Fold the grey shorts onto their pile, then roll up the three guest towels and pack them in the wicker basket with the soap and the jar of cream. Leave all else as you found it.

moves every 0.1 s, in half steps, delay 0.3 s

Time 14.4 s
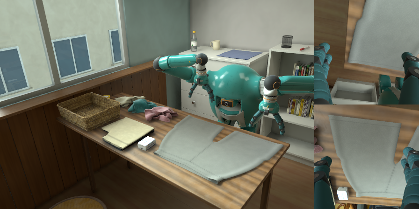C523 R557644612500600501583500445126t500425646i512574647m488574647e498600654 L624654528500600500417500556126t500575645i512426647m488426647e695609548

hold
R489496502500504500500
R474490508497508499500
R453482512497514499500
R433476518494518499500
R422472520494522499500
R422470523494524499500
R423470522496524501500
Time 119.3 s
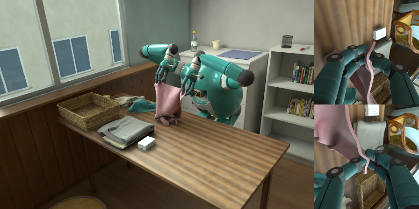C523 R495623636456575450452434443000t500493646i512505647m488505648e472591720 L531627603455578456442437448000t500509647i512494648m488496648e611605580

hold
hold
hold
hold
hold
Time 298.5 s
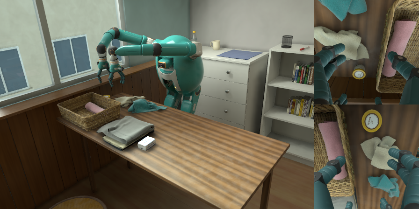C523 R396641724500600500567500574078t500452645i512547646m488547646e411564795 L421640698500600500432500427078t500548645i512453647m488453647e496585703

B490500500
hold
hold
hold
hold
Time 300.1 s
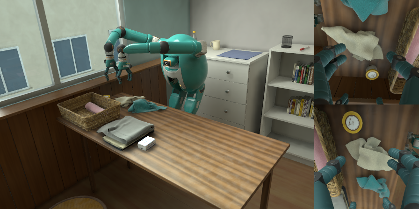C523 R403641732500600500567500574078t500452645i512547646m488547646e418564803 L432640710500600499438499422066t500542645i512459647m488458647e507583704

L540522546502468499500t500497500i500503500m500503500
L537526542503468501500t500499500i500501500m500501500
L535530539502468499500t500496500i500504500m500504500
L531534537502468499500t500498500i500503500
L529536533500468500500t500497500m500503500
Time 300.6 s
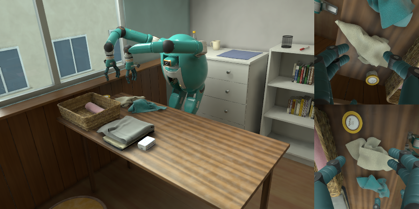C523 R403641732500600500567500574078t500452645i512547646m488547646e418564803 L443645722500600499463499407061t500539645i512461647m488461647e514580696

L528540532500468500500t500500499
L526542528502468499500t500501500
L523544528502468499500t500501500
L521546525500468500500
L519548521500468500500
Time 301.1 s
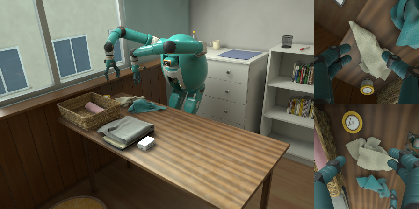C523 R403641732500600500567500574078t500452645i512547646m488547646e418564803 L451655731500600499492499400056t500537645i512464647m488464647e515582694

L517548518500468500500
L514550515502468499500
L510550512500468500500
L509554511500472500500
L507560507501482502500
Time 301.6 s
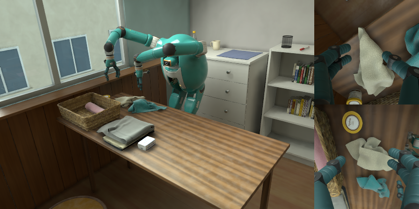C523 R403641732500600500567500574078t500452645i512547646m488547646e418564803 L456668736500600499522499402057t500537645i512464647m488464647e514587694

L506566506
L502558503
L501544502
L501522502
hold
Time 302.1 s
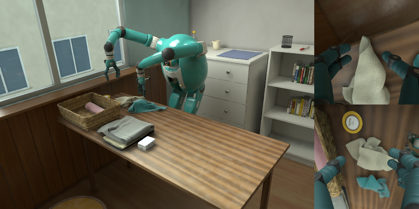C523 R403641732500600500567500574078t500452645i512547646m488547646e418564803 L458683739500600500539500408057t500537645i512464647m488464647e512596695

hold
L499500498
hold
L500502500t500495500i500505500m500505500
L500504500
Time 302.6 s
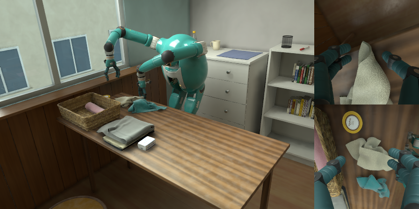C523 R403641732500600500567500574078t500452645i512547646m488547646e418564803 L458688739500600500538500408057t500537645i512464647m488464647e512598696

L500504500t500495500i500505500m500505500
Lt500495500i500505500m500505500
Lt500495500i500505500m500505500
Lt500495500i500505500m500505500
Lt500495500i500506500m500505500
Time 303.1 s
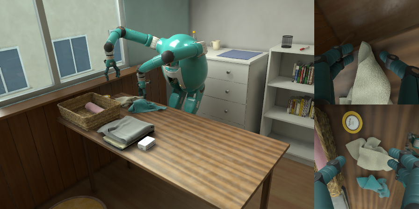C523 R403641732500600500567500574078t500452645i512547646m488547646e418564803 L458688739500600500538500408046t500532645i512469647m488469647e512599696

Lt500495500i500506500m500505500
Lt500495500i500506500m500505500
Lt500495500i500506500m500505500
Lt500495500i500506500m500505500
Lt500495500i500506500m500505500
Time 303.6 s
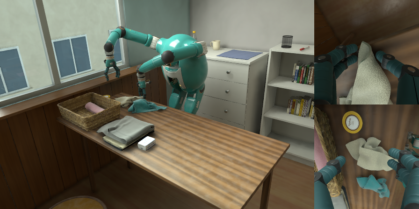C523 R403641732500600500567500574078t500452645i512547646m488547646e418564803 L458688739500600500538500408030t500524645i512477647m488477647e512599696

Lt500495500i500506500m500505500
Lt500495500i500506500m500505500
Lt500495500i500506500m500505500
Lt500495500i500506500m500506500
Lt500495500i500506500m500506500
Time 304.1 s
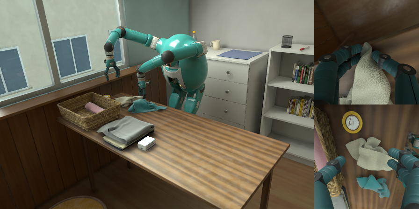C523 R403641732500600500567500574078t500452645i512547646m488547646e418564803 L458688739500600500538500408015t500517645i512486647m488483647e512599696

Lt500495500i500507499m500506500
Lt500494500i500508499m500506500
Lt500498499i500509498m500506499
Li500504498m500507499
Lm500507499
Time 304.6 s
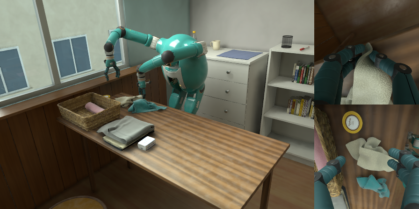C523 R403641732500600500567500574078t500452645i512547646m488547646e418564803 L458688739500600500538500408005t500512647i512489649m488490647e512598696

Lm500506499
Lt500495498i500507497m500502498
Lt500490496i500510496m500505497
Lt500486494i500514495m500508496
Lt500486494i500514495m500509496
Li500511495
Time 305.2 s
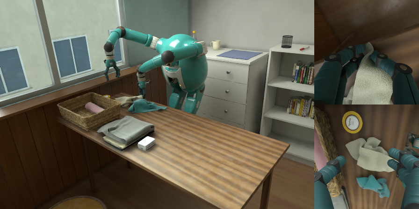C523 R403641732500600500567500574078t500452645i512547646m488547646e418564803 L458688739500600500538500408003t500513646i512491648m488496647e512599696

hold
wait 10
L496486498
L495466496
L489444495499502498500
L486430493499504498500
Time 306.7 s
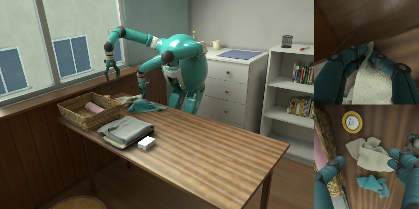C523 R403641732500600500567500574078t500452645i512547646m488547646e418564803 L458687739500600500539500408000t500511645i512495646m488496646e512598696

L479424490497508499500
L476426489496510498500
L473428489496512498500
L469428489496512501500
L468428488496512501500
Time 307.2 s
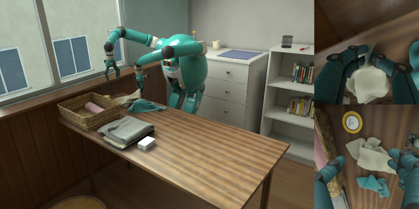C523 R403641732500600500567500574078t500452645i512547646m488547646e418564803 L454669736501600498534498406000t500510645i512495646m488497646e512588696

L468428488496512498500
L470426486496512498500
L472426487494514499500
L476426489494514499500
L481426489494512499500
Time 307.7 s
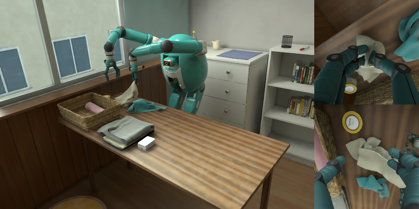C523 R403641732500600500567500574078t500452645i512547646m488547646e418564803 L445649733501600495523494403000t500510645i512495646m488497646e510579701

L485426488493514500500
L491426489490518499500
L495422492488522500500
L497420492487524502500
L501422490484524501500
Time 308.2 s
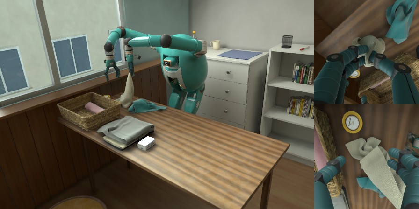C523 R403641732500600500567500574078t500452645i512547646m488547646e418564803 L441629730501599488509488401000t500510645i512495646m488497646e509570707

L502420489484524501500
L504420488484524501500
L505422489484524501500
L507424488486524500500
L507424488487524502500
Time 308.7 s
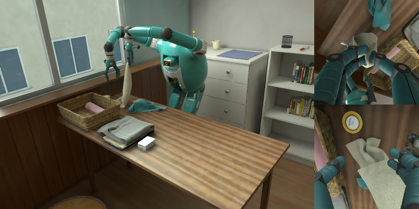C523 R403641732500600500567500574078t500452645i512547646m488547646e418564803 L441608727496597475487475404000t500510645i512495646m488497646e512559712

L510426486483524504500
L513428487483522507500
L516430485484522508500
L521428481486522507500
L526430478486520507500
